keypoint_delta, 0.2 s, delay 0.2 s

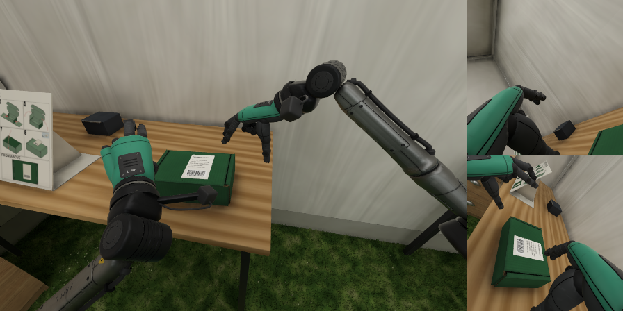R 30 243 367, -13 99 9, -84 -16 52, 96, tips 15 -11 123, 24 105 124, 6 106 126, -10 40 66, -21 39 59. L -201 229 324, -38 52 77, 20 85 -48, 96, tips 15 12 123, 24 -106 124, 7 -106 125, -10 -40 66, -21 -39 59. Base. Head 0 21. Camera 1204, 0 59 81, 100 0 0

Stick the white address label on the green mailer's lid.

R552481481486502496506494522t500500500i500500500m500500500r500500500l501500500 L471485506517508492515516504t500500501i500501500m500500500r500500500l500500500 B500500500 E501501
